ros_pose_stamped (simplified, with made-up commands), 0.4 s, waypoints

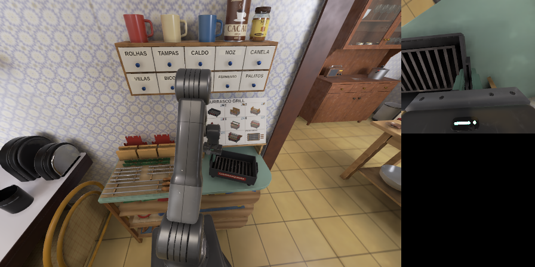R 479 -227 82, 0 0 -100, 48 88 0, 14. Base. Camera -84 -21 749, 77 -18 -61, -23 -97 0
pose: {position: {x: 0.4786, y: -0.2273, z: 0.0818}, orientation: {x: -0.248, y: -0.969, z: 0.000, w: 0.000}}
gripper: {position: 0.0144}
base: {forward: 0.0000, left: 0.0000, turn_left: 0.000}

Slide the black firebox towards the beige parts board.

pose: {position: {x: 0.4699, y: -0.2145, z: 0.0806}, orientation: {x: -0.219, y: -0.976, z: -0.001, w: 0.001}}
gripper: {position: 0.0002}
base: {forward: 0.0002, left: -0.0003, turn_left: -0.001}
